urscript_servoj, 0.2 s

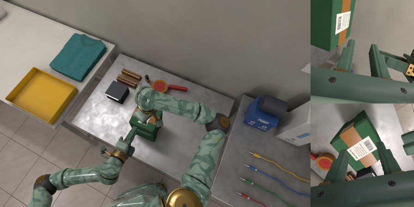R joints 83 52 -64 115 142 -138 86, 424 -249 1081, -1 0 -100, -45 89 0, 50. L joints 56 7 -86 119 13 -81 -2, 397 -162 1049, 70 -66 -29, 21 -19 96, 26. Torso joints 361. Base. Camera 140 -194 1887, 39 -12 -91, -33 -94 -2
servoj([1.4407, 0.9147, -1.1186, 2.0042, 2.4742, -2.4025, 1.5069]) # right
rq_move(138) # right
servoj([0.9822, 0.1281, -1.4937, 2.0736, 0.2273, -1.4201, -0.0377]) # left
rq_move(194) # left
set_torso([0.361])
set_base([0.000, 0.000, 0.0000])

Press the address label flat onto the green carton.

halt
